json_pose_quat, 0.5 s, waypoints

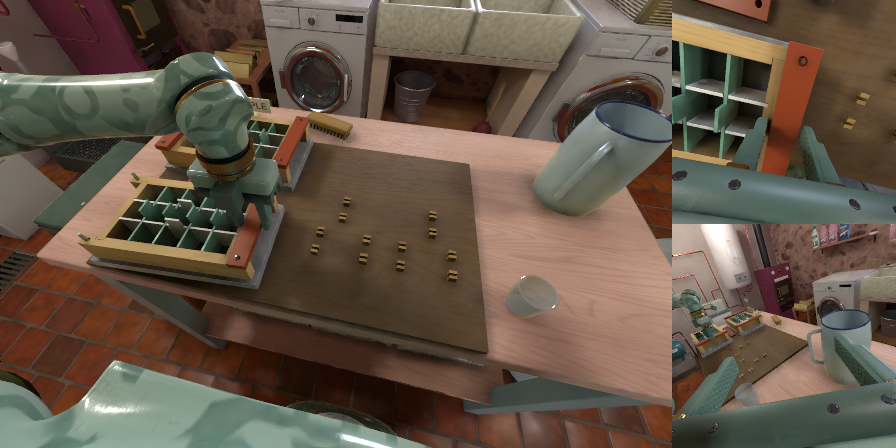R 422 -484 275, 58 80 -13, 81 -59 0, 110. L 393 216 94, -1 1 -100, 7 -100 -2, 38. Base. Camera 155 16 461, 58 13 -81, 22 -97 0
{"right": {"position": [0.422, -0.484, 0.275], "rotation": [0.301, -0.671, -0.341, -0.586], "gripper": 0.110}, "left": {"position": [0.393, 0.216, 0.094], "rotation": [0.008, -0.999, -0.036, 0.003], "gripper": 0.038}, "base": [0.000, 0.000, 0.000]}

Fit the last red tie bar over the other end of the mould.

{"left": {"position": [0.412, 0.222, 0.141], "rotation": [0.004, -0.996, 0.089, -0.015], "gripper": 0.000}, "base": [0.000, 0.000, 0.001]}
